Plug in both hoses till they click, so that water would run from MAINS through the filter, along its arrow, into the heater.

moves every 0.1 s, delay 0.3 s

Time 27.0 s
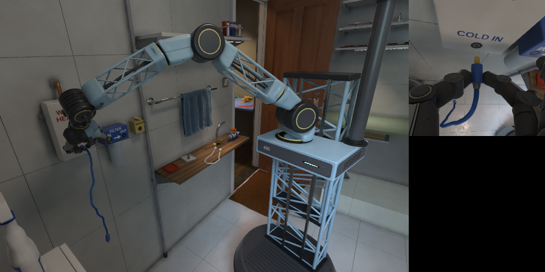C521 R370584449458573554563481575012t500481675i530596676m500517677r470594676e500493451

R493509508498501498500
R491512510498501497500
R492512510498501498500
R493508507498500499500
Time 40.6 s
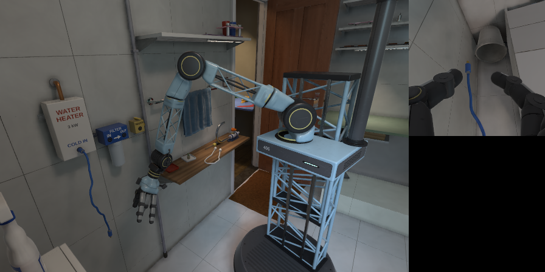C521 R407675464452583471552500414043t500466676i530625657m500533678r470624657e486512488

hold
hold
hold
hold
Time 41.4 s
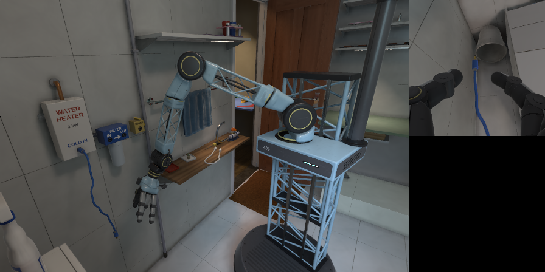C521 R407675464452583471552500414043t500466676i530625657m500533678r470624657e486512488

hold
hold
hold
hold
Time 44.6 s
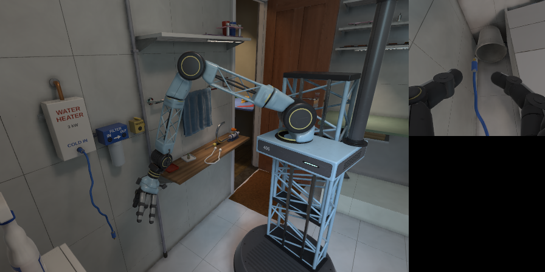C521 R407675464452583471552500414043t500466676i530625657m500533678r470624657e486512488

hold
hold
hold
hold
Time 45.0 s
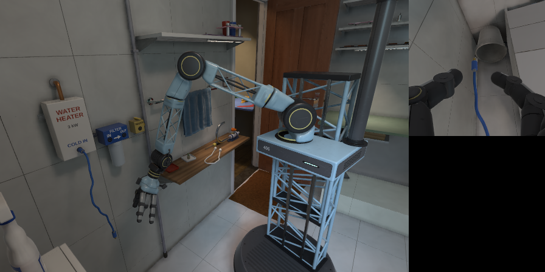C521 R407675464452583471552500414043t500466676i530625657m500533678r470624657e486512488

hold
hold
R495506498t500501500m500498500
R489513495m500499500
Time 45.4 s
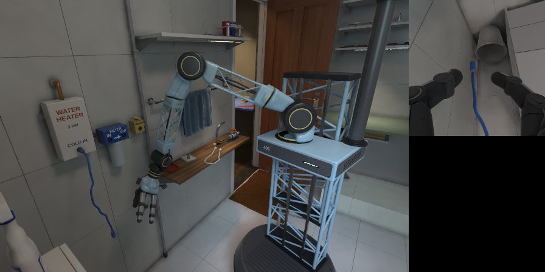C521 R407675464452583471552500414043t500466676i530625657m500533678r470624657e486512488

R482521491501500500500t500505499i500499501m500492498r500498502
R477526489502500501500t500501500i500500499m500499500r500501500
R474528487t500502500i500499500m500498500
R473528487502500501500t500508498i500498502m500488497r500498502
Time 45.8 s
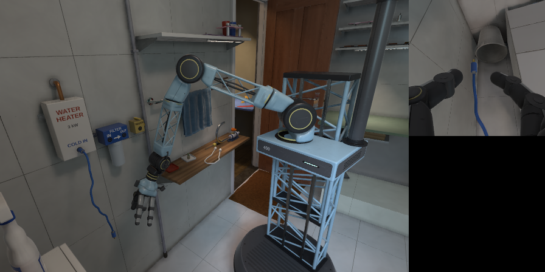C521 R404679462452583472552501414042t500466676i530625657m500531678r470624657e484515488

R472525487t500501500i500503497m500500501r500500499
R472522485501500501500t500503500i500504496m500496500r500500499
R475515487501501501500t500498501i500505496m500506502r500503497
R479508488t500498501r500503497
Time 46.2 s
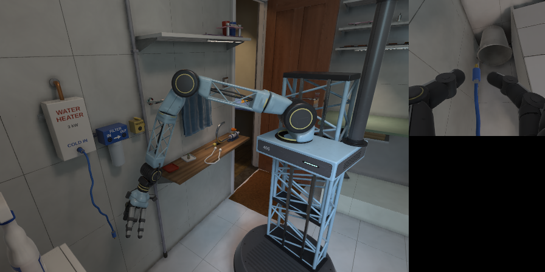C521 R392691457451583474552503415028t500471675i530620661m500523676r470623658e479529484

R483504489r500503497
R487502492500500501500r500503497
R490501495r500503497
R493500496r500503497
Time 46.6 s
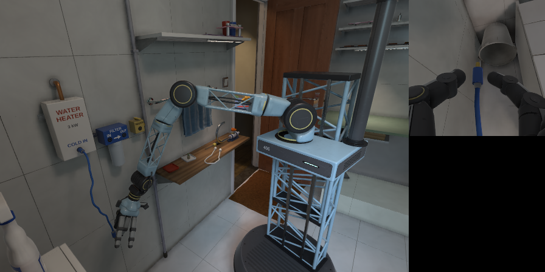C521 R382697451451583475551504414034t500470676i530624658m500527678r470620661e476541484

hold
Rr500503497
Rr500503497
hold
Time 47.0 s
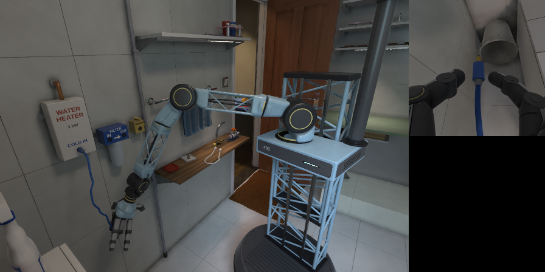C521 R378698449450583475551505414035t500470676i530625657m500528678r470618663e475545485

Rt500502500m500498500r500508493
R501500499t500505500m500495500r500509492
R501500498501500499500m500495500
R501500498t500505500m500495500
R501500498500500499500t500505500m500495500
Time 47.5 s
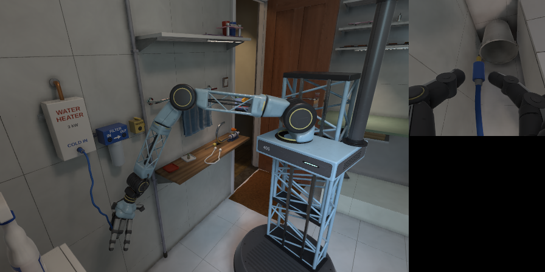C521 R378698449450583475551505414035t500470676i530625656m500528678r470616664e475545485

R501500498500500499500t500505500m500495500
Rt500505500m500495500
Rt500505500m500495500
R500499500t500505500m500495500
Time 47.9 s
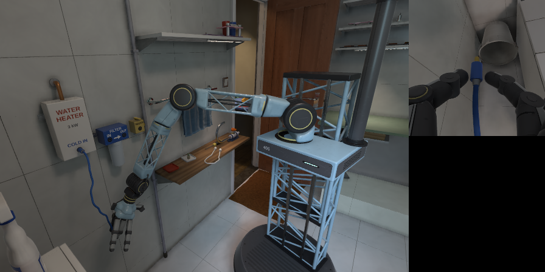C521 R379698448451584476551505414021t500476676i530625656m500521678r470620661e475545486

Rt500503499i500499501m500494498
Rt500509496i500494505m500484493r500502499
Rt500515493i500493506m500475488r500498502
Rt500517492i500493506m500473486r500494505
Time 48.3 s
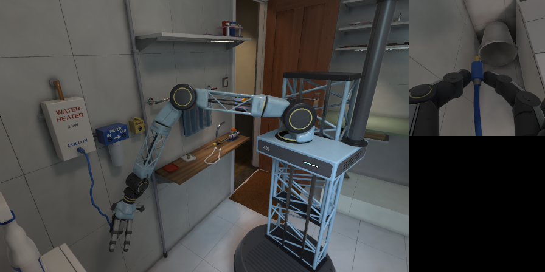C521 R379698448452584476551505414015t500480676i530625656m500518679r470620661e475545487

Rt500518493i500492506m500472487r500492506
Rt500517493i500492506m500472487r500492506
R501499500t500518493i500492506m500471486r500494504
R505495501502498500500t500518492i500492505m500470485r500494504
